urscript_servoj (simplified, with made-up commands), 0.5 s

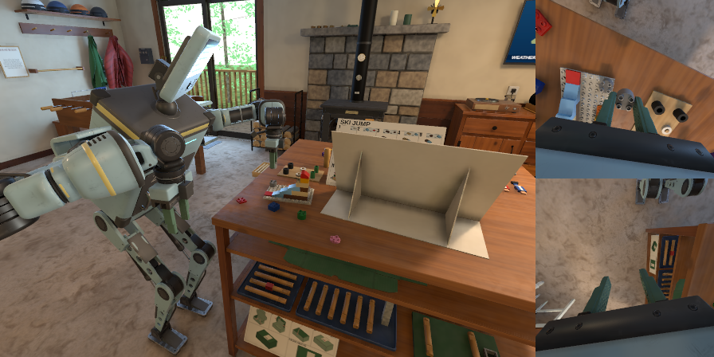R joints 135 65 -83 127 -74 101 -127, 400 -285 150, 0 1 -100, -18 98 1, 50. L joints 128 65 -86 126 97 -97 71, 415 292 95, -1 1 -100, -17 99 1, 30. Torso joints 318. Base. Camera 840 -710 540, -37 82 -43, 91 41 0
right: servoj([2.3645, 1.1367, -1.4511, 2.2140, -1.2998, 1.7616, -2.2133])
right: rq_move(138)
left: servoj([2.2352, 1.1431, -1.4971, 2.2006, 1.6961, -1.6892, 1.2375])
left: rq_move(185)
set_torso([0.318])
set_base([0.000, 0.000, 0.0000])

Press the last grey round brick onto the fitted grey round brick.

right: servoj([2.3580, 1.1388, -1.4557, 2.2157, -1.3055, 1.7555, -2.2151])
left: servoj([2.1699, 1.0138, -1.5529, 2.1558, 1.6090, -1.6032, 1.3145])
left: rq_move(255)
set_torso([0.320])
set_base([0.000, 0.000, 0.0001])
